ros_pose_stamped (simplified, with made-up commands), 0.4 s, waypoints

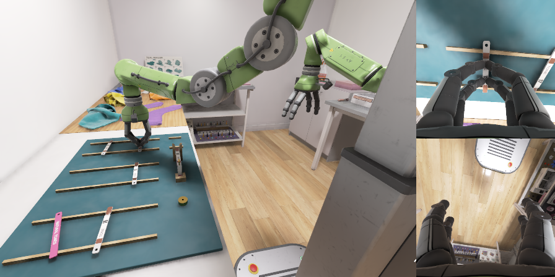R 332 -71 136, 0 0 -100, -28 96 0, 126, tips 18 -74 147, 18 74 147, -18 74 147, -18 -74 147. L 375 579 33, 0 0 -100, -8 100 0, 0, tips 18 5 146, 18 -8 146, -18 -7 146, -18 8 146. Base. Camera -317 451 370, 88 -18 -44, -19 -98 2
right_pose: {position: {x: 0.3325, y: -0.0707, z: 0.1358}, orientation: {x: 0.141, y: -0.990, z: -0.001, w: 0.001}}
right_gripper: {position: 0.1261}
right_thumb: {thumb_x: 0.0184, thumb_y: -0.0738, thumb_z: 0.1467}
right_index: {index_x: 0.0184, index_y: 0.0737, index_z: 0.1467}
right_middle: {middle_x: -0.0184, middle_y: 0.0737, middle_z: 0.1467}
right_ring: {ring_x: -0.0184, ring_y: -0.0737, ring_z: 0.1467}
left_pose: {position: {x: 0.3753, y: 0.5792, z: 0.0332}, orientation: {x: -0.040, y: 0.999, z: -0.001, w: 0.001}}
left_gripper: {position: 0.0000}
left_thumb: {thumb_x: 0.0184, thumb_y: 0.0050, thumb_z: 0.1458}
left_index: {index_x: 0.0184, index_y: -0.0075, index_z: 0.1458}
left_middle: {middle_x: -0.0184, middle_y: -0.0074, middle_z: 0.1461}
left_ring: {ring_x: -0.0184, ring_y: 0.0076, ring_z: 0.1460}
base: {forward: 0.0000, left: 0.0000, turn_left: 0.000}

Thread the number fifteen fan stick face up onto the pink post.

right_pose: {position: {x: 0.3327, y: -0.0703, z: 0.1358}, orientation: {x: 0.141, y: -0.990, z: -0.001, w: 0.001}}
left_pose: {position: {x: 0.3621, y: 0.5686, z: 0.0560}, orientation: {x: -0.040, y: 0.999, z: -0.002, w: 0.001}}
left_thumb: {thumb_x: 0.0184, thumb_y: -0.0050, thumb_z: 0.1407}
left_index: {index_x: 0.0184, index_y: 0.0085, index_z: 0.1378}
left_middle: {middle_x: -0.0184, middle_y: 0.0096, middle_z: 0.1381}
left_ring: {ring_x: -0.0184, ring_y: -0.0094, ring_z: 0.1380}
base: {forward: -0.0002, left: 0.0001, turn_left: -0.001}
